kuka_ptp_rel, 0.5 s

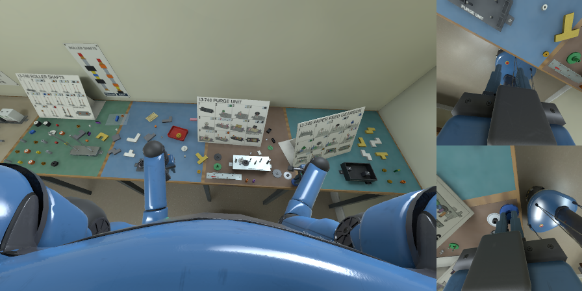R joints 35 3 85 0 -88 56, 389 -429 851, 0 0 -100, -100 1 0, 11. L joints 9 -8 117 0 -108 8, 375 265 960, 0 0 -100, 30 -95 0, 33. Torso joints 817. Base. Camera 97 3 1726, 50 2 -87, 5 -100 0

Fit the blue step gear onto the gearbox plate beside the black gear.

R: PTP_REL {A1 -7.33, A2 -1.04, A3 15.71, A4 0.01, A5 -14.69, A6 7.34}
R: GRIP(0.0)
L: PTP_REL {A1 0.01, A2 0.07, A3 -0.09, A4 0.00, A5 -0.01, A6 0.00}
